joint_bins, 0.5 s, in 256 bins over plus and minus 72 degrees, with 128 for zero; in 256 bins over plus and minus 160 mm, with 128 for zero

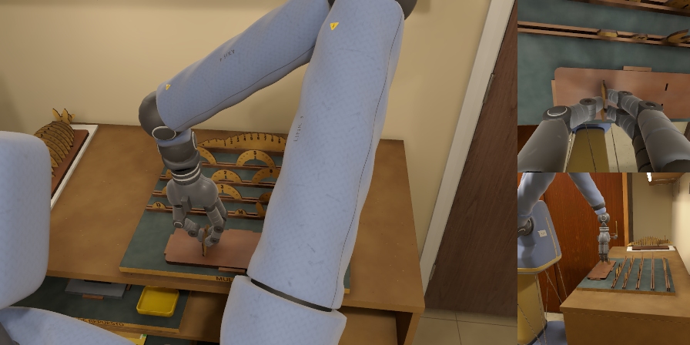R joints 131 15 -127 125 -55 21 -78, 588 -41 71, 0 -10 -99, 0 -99 10, 0, tips 0 -10 176, 15 10 178, -15 10 178. Torso joints 586. Base. Camera -147 -307 905, 75 14 -65, 15 -99 -4

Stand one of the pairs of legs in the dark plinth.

127 128 128 128 128 127 128 0 128 128 128 128 128 128 128 128 128 128 128 128 128
